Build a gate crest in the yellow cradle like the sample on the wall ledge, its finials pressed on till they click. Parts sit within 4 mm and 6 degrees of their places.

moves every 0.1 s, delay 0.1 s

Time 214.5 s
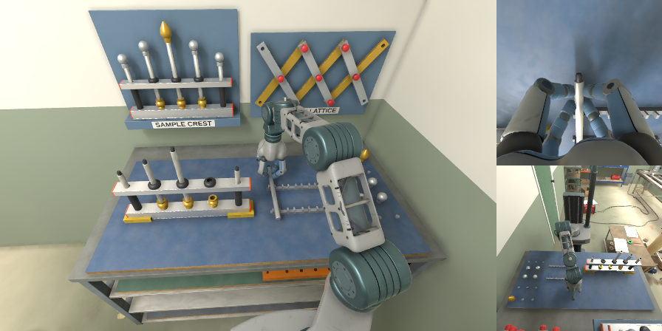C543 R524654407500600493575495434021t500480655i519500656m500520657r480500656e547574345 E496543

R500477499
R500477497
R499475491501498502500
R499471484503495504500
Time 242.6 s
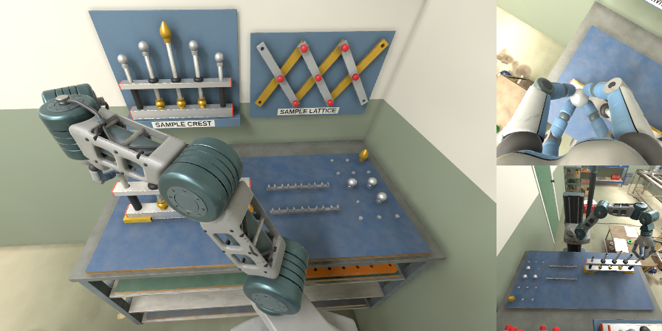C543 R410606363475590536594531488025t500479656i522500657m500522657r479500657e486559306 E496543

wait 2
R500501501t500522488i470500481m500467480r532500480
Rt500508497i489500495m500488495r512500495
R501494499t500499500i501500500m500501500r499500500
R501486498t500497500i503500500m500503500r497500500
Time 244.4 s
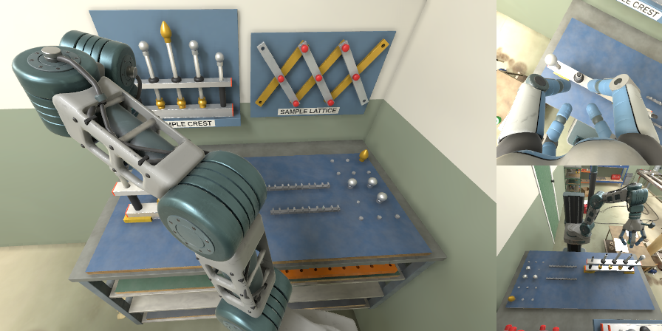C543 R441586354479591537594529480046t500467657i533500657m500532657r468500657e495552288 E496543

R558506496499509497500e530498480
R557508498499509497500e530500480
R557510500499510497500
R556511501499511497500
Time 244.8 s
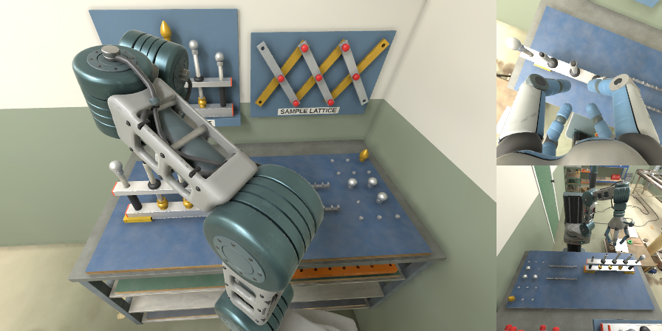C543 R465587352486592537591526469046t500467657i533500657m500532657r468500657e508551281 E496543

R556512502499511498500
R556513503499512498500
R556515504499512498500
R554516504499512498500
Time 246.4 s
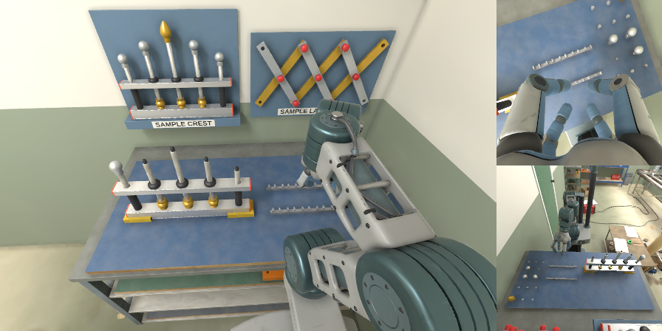C543 R557615361519592536547524415046t500467657i533500657m500532657r468500657e546561268 E496543

R551521510502513501500
R551521510503512501500
R551521510503512500500
R551522510502512500500
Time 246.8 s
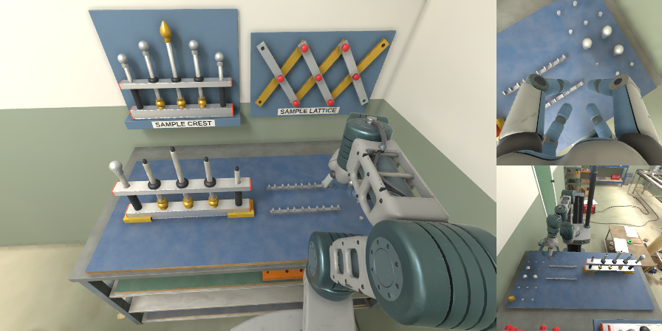C543 R578624365524591534530526408046t500467657i533500657m500532657r468500657e549557273 E496543

R551523511502511500500
R551523511503510500500
R549523511503509500500
R547523511502508500500
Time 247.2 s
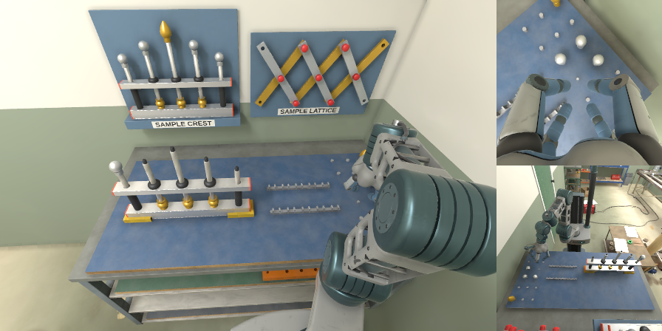C543 R600634369529590532514529405046t500467657i533500657m500532657r468500657e554552286 E496543

R540522511501507500500
R531520510501505500500
R520516508501503499500
R512512506501502499500
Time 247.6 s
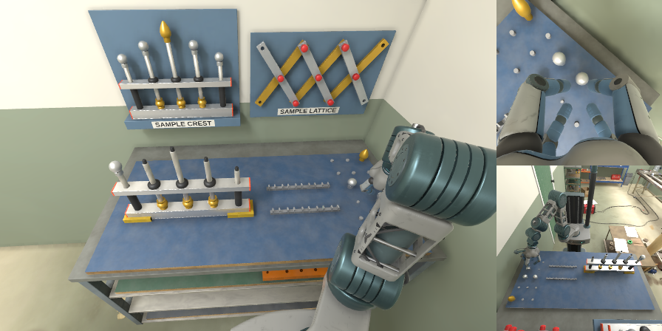C543 R617643373531590530503530405046t500467657i533500657m500532657r468500657e563551299 E496543

R505507503
hold
R499500500
hold
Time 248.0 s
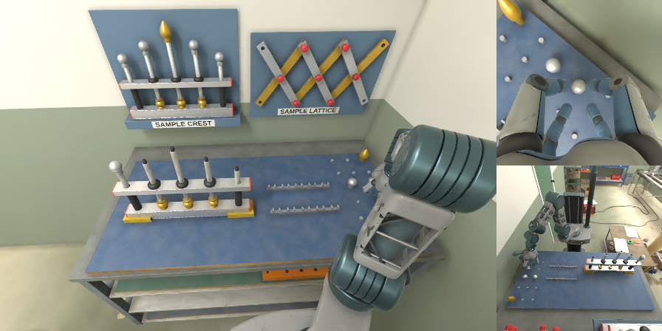C543 R620647374532590530502531405046t500467657i533500657m500532657r468500657e566551303 E496543

hold
hold
R502505502
R504511504
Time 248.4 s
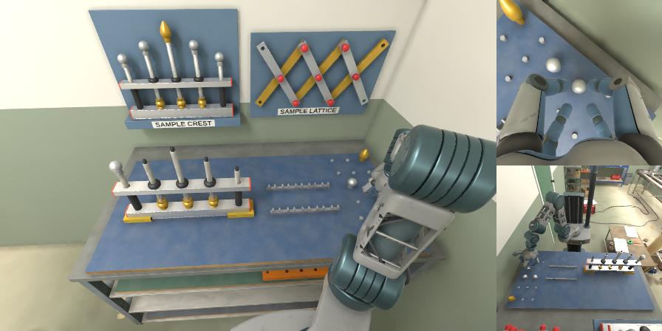C543 R620647374532590530502531405046t500467657i533500657m500532657r468500657e566551303 E496543

R506517506
R507520507
R506518507
R505513505
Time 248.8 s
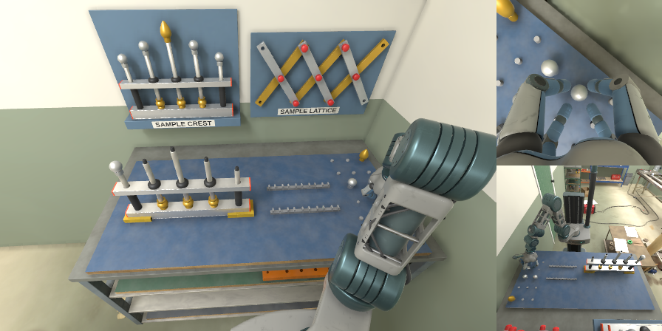C543 R622654377532590530502531405046t500467657i533500657m500532657r468500657e569552309 E496543

R502506502
R501502500
hold
R500500500
Rt500504500i495500500m500495500r505500500
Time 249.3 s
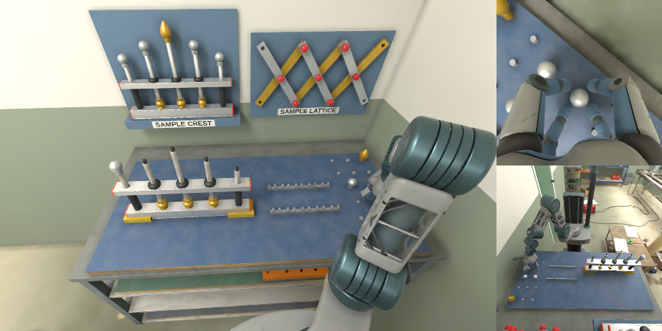C543 R623657378532590530502531405046t500467657i533500657m500532657r468500657e572553312 E496543

hold
Ri495500500m500495500r505500500
Rt500504500i495500500m500495500r505500500
Rt500504500i495500500m500495500r505500500
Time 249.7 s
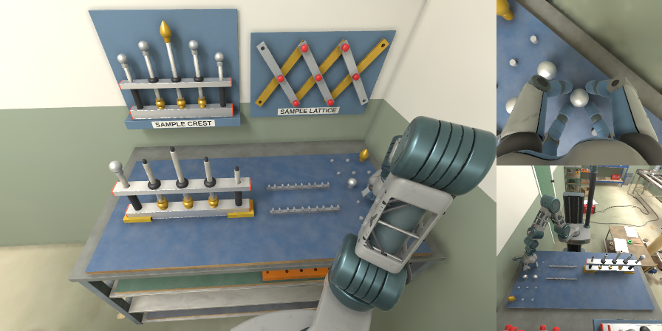C543 R623657378532590530502531405038t500471657i528500657m500528657r473500657e572553312 E496543

Rt500504500i495500500m500495500r505500500
Rt500504500i495500500m500495500r505500500
Rt500504501i499500500m500499500r500500499
Rt500501500i498500499m500498499r502500499
Rt500504498i491500496m500491496r509500496
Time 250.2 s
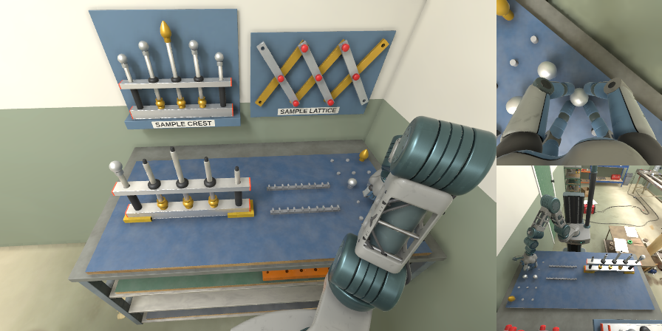C543 R623657378532590530502531405029t500476658i524500658m500524658r476500658e571553312 E496543

Rt500508495i484500492m500483492r517500493
Rt500511494i480500490m500480490r520500491
R500499500i481500491r518500491
R500493500
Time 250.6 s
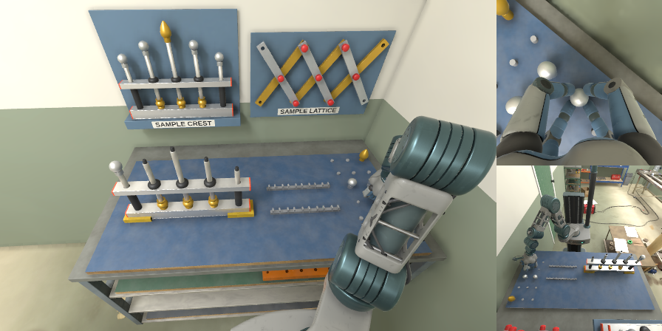C543 R623657378532590530502531405026t500477656i523500657m500522657r478500657e572553312 E496543

R500485500
R497478501e495496486
R493473501500499500500t500509496
R484468503500498500500
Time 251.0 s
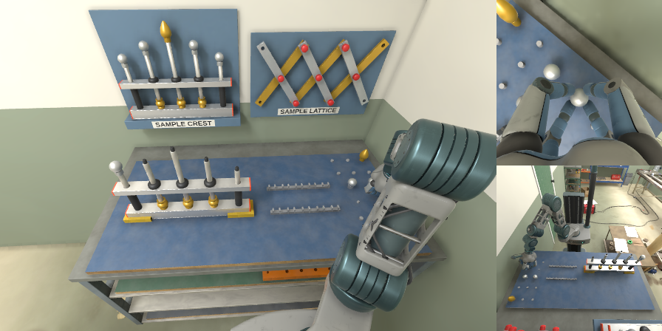C543 R622650378532590530502531405026t500477656i523500657m500522657r478500657e570552308 E496543

R474464505499497500500
R464464506498495500500
R458465506497492501500
R454467505497490501500
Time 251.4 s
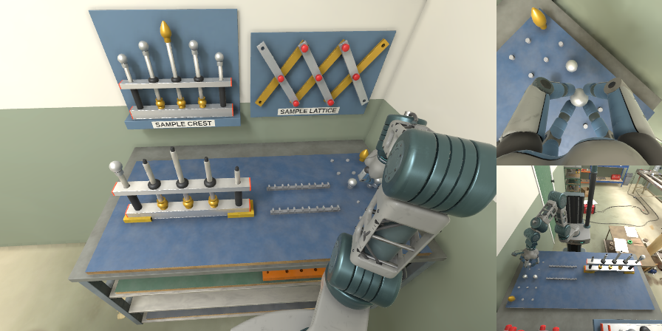C543 R611635380530590531508530405026t500477656i523500657m500522657r478500657e562551301 E496543

R451469504497489501500
R450471503497488501500
R450472503496487501500
R450474502496486501500
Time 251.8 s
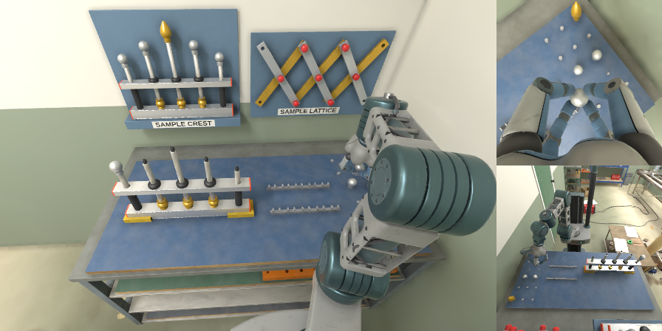C543 R590622381524592532523526406026t500477656i523500657m500522657r478500657e554551294 E496543

R448475502497486501500
R448475501497485501500
R448476500497484501500e495501496
R448477499497484502500
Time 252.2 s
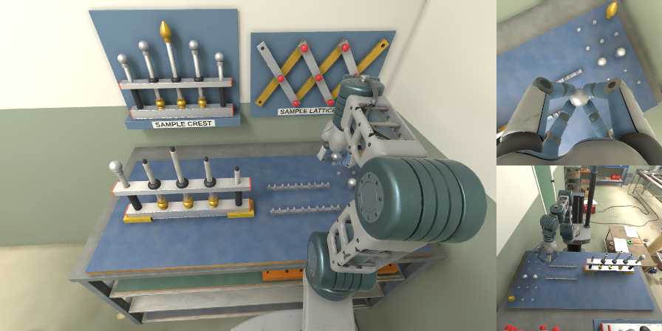C543 R568611382516593532542523412026t500477656i523500657m500522657r478500657e550551290 E496543

R448478498498484502500
R447478497499484502500
R447479497499484501500
R448479496499484501500
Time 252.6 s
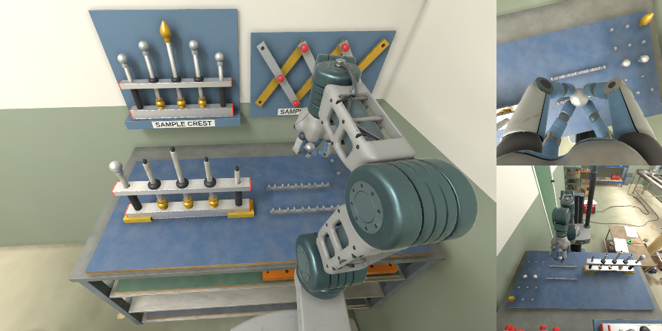C543 R546602381507594533561522424026t500477656i523500657m500522657r478500657e547552289 E496543

R447480495500483502500
R448481494500483502500
R448481493501484502500
R446482493501485502500
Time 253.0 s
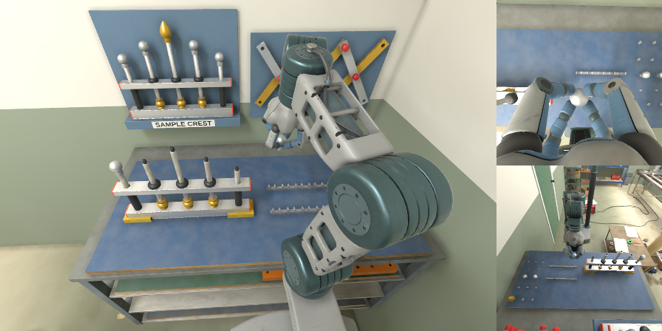C543 R524594378497594533577523441026t500477656i523500657m500522657r478500657e542552291 E496543

R446483492501485502500
R448483492502485502500
R447484491503486501500
R446485490503487501500
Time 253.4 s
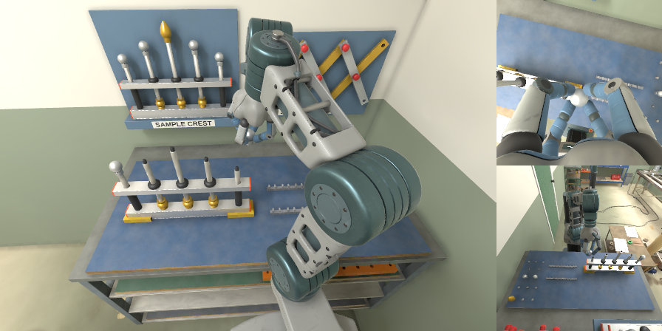C543 R498586375487593534589526462026t500477656i523500657m500522657r478500657e532551292 E496543

R445486489503488502500
R447487489503488502500
R447488488503489501500
R444490487503490501500
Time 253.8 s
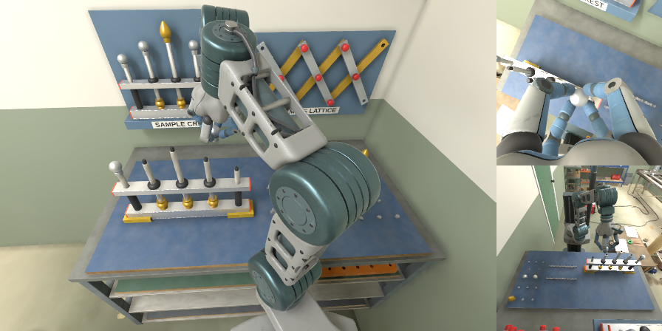C543 R478581371480592535593529477026t500477656i523500657m500522657r478500657e524551292 E496543

R444493487503491501500
R447496487502493501500
R446499486502495501500
R447505485
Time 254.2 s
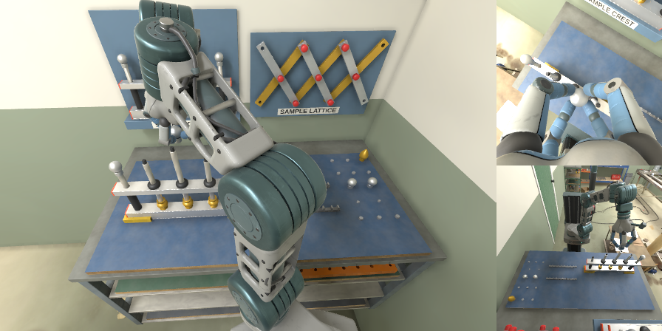C543 R451579364475590535595530490026t500477656i523500657m500522657r478500657e505551291 E496543

R455510487
R466516490
R477521494
R489520497e511499502
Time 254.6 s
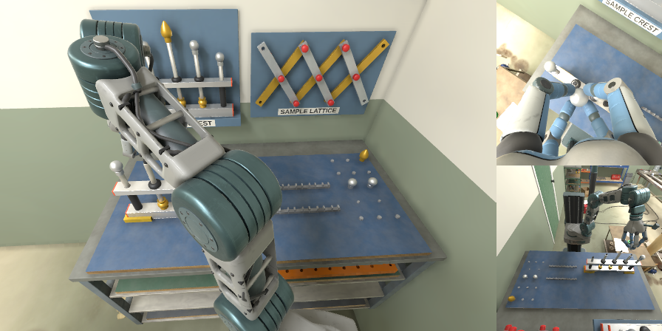C543 R437584360475590536595530490026t500477656i523500657m500522657r478500657e497551289 E496543

R496515498e512499500
R499508498e509499501
Re505499501
hold
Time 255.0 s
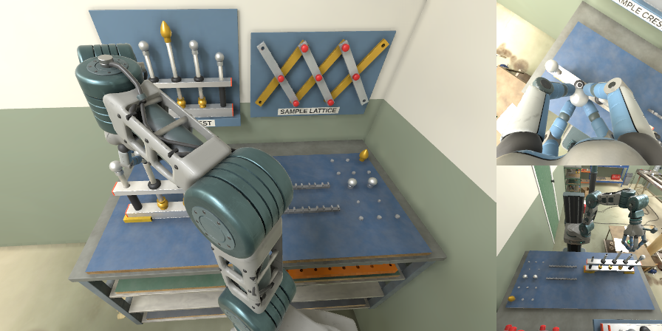C543 R434590360474590536595531490026t500477656i523500657m500522657r478500657e500551289 E496543

Ri482501491r518501491
Ri482501491r518501491
Ri482501491r518501491
R499501503i482501491r518501491
R496502507i482501491r518501491
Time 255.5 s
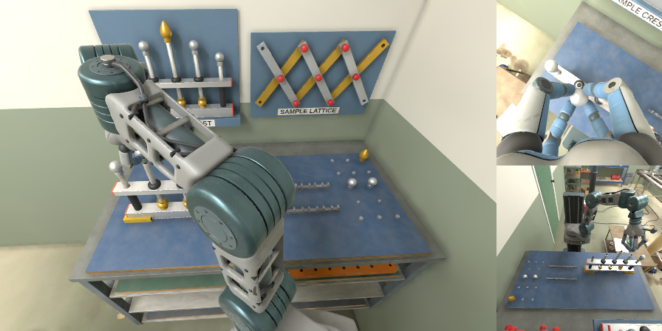C543 R434590360474590536595531490026t500477656i523500657m500522657r478500657e501551290 E496543

R493504511i482501491r518501491
R492504511i482501491r518501491
R494504508i482501491r518501491
R498505503i482501491r518501491
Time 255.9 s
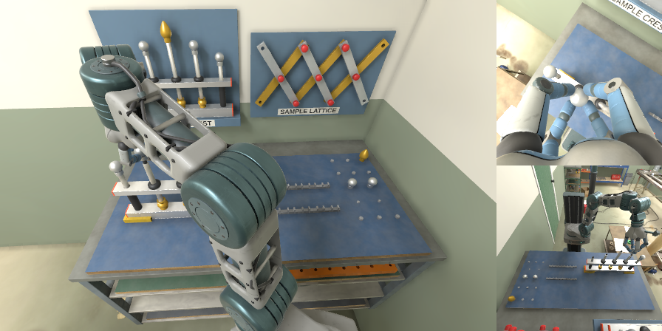C543 R432591363474590536595531490026t500477656i523500657m500522657r478500657e498552293 E496543

R500505501i482501491r518501491
R501505500i482501491m500481490r518501491
R500507500i482502491r518502491
R500507500i482502491r518502491
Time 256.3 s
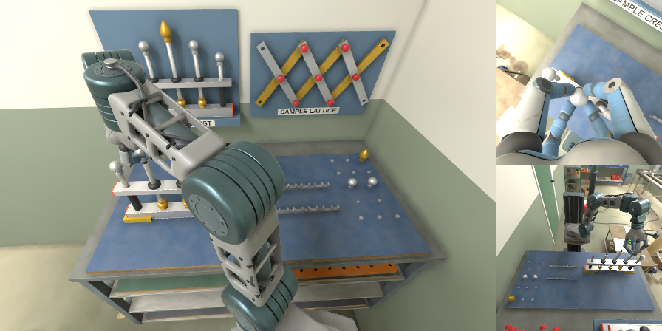C543 R431594364474590536595531490026t500477656i523500657m500522657r478500657e499552294 E496543

R500506500i482502491r518502491
Ri482502491r518502491
Ri482502491r518502491
Ri482502491r518502491
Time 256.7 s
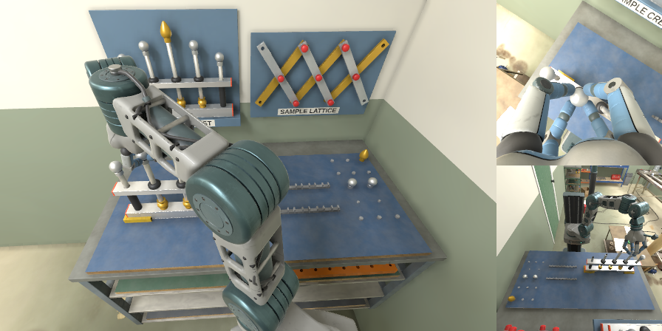C543 R431596364474590536595531490026t500477656i523500657m500522657r478500657e500551294 E496543

Ri482502491r518502491
R501501500t500516492i471502484m500471483r528502484
R501504500t500524486i460501472m500460471r539501473
R500507500t500525485i459501471m500459470r540501471
R500510500i460501471r540501472
R500513500i459501471r539501472
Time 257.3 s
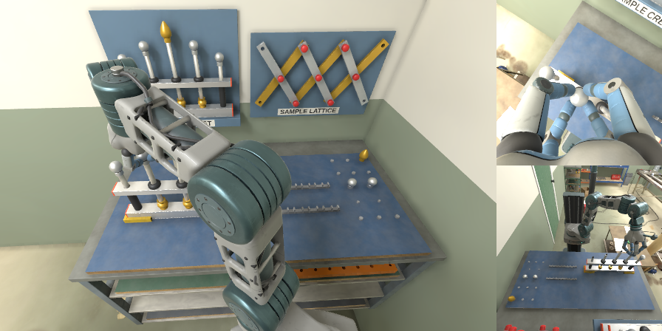C543 R431596364474590536594531491025t500478656i522500657m500521657r479500656e500551294 E496543

R499514500t500525485m500460472
R499511501
R498504502
R498501502
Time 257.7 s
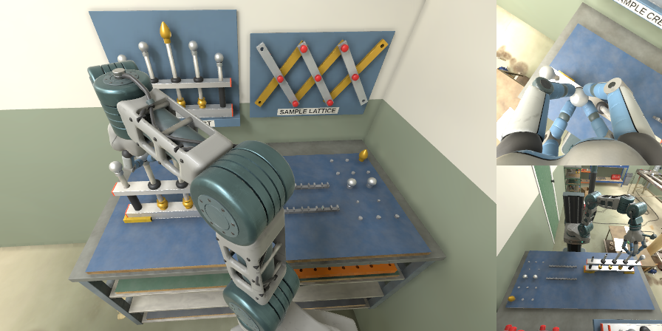C543 R431597364473589537594532491025t500478656i522500657m500521657r479500656e500551294 E496543

R499500501
hold
hold
hold
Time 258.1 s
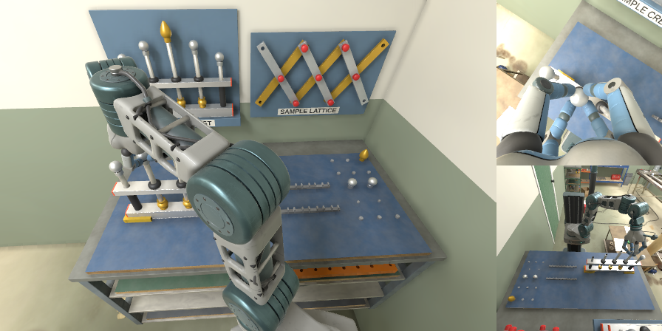C543 R431596364474590536595531490025t500478656i522500657m500521657r479500656e500551294 E496543

R499498500
R500496500
R500494500
R500494500
hold
